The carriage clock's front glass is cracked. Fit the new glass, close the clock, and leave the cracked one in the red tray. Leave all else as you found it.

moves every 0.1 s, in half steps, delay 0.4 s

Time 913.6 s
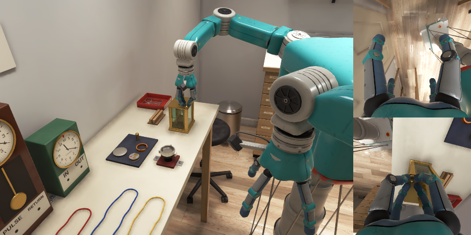C531 R506616471500600500431500572014t500486623i514500623m500514623r486500623e547549530 L544594331501600500460500592126t500573623i573500623m500427623r427500623e589544273

R502506499500380500500
R503508500501388502500e500510503
R503504500501430502500e499502498
R500498500500474500500
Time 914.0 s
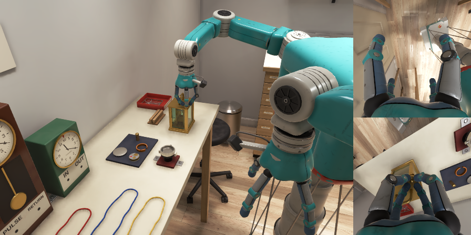C531 R507616471500600500400500502014t500486623i514500623m500514623r486500623e547551531 L544594330501600500460500592126t500573623i573500623m500427623r427500623e589544273

R502496499
hold
Rt500504500i497500500m500496500r504500500
R501498502500504500500t500505500i496500500m500495500r505500500
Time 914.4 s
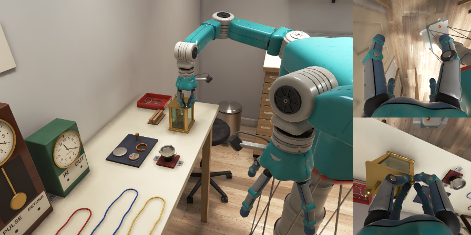C531 R506618471500600500433500426014t500486623i514500623m500514623r486500623e547553531 L544594331501600500460500592126t500573623i573500623m500427623r427500623e589544273

R500498500500506500500t500505500m500495500r505500500
R502498499500506500500t500499499i496500500m500499499r500500499
R502500499500516500500t500503499i499500500m500497499r503500499
R502500499500554500500t500508496i492500496m500490495r511500495
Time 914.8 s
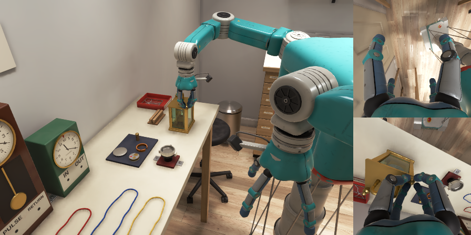C531 R506618471500600500434500425013t500487623i513500623m500513623r486500623e547553531 L544594331501600500460500592126t500573623i573500623m500427623r427500623e589544273

R500498500500596500500i493500496m500491496r511500495
R503500500500616500500i493500496e500490497
R502500499500620500500t500508496i492500495m500491495r510500495
R502500499500618500500t500509495i490500494m500489494r511500494
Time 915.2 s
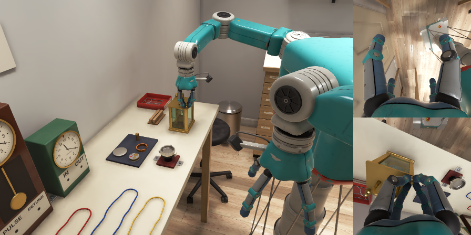C531 R506618471500600500429500430009t500488623i510500623m500511623r488500624e547552531 L544594330501600500460500592126t500573623i573500623m500427623r427500623e589544273

R502500499498618501500t500510495m500488493r512500493
R502500499497620500500t500510494i489500493m500487492r513500492e502490499
R502500499497620500500t500511494i487500493m500486492r515500492
R502500499500618500500t500512493i486500492m500485491r516500491
